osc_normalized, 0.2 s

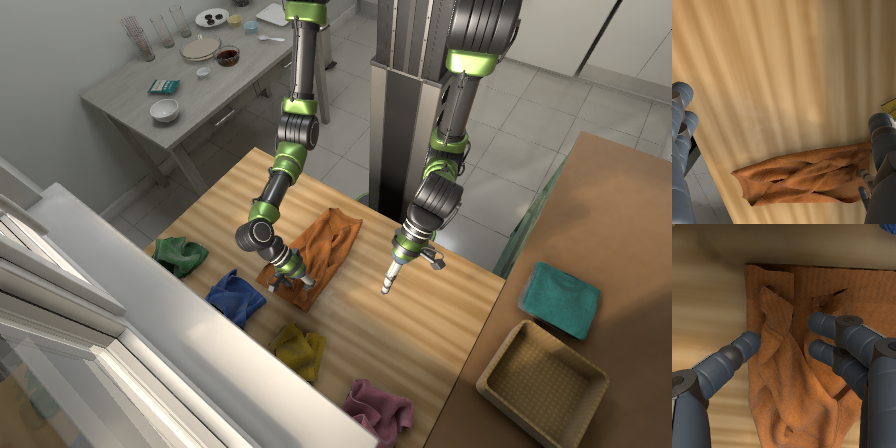R 599 41 888, 0 6 -100, 17 -98 -6, 36, tips 0 -27 146, 12 26 146, -12 26 146. L 460 306 1041, 3 8 -100, 96 -27 0, 126, tips 0 76 145, 12 -74 147, -12 -74 146. Base. Camera 820 407 1833, -40 -35 -85, -57 82 -7

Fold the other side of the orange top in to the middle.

[0.007, -0.052, 0.047, -0.020, -0.035, -0.065, 0.43, 0.000, 0.000, 0.000, 0.000, 0.000, 0.000, 0.000, 0.000, 0.000, 0.000, 0.000, 0.000, 0.000, 0.000, 0.000, -1.00, 0.000, 0.000, 0.000, 0.000, 0.000, 0.000, 0.000, 0.000, 0.000, 0.000, 0.000, 0.000]
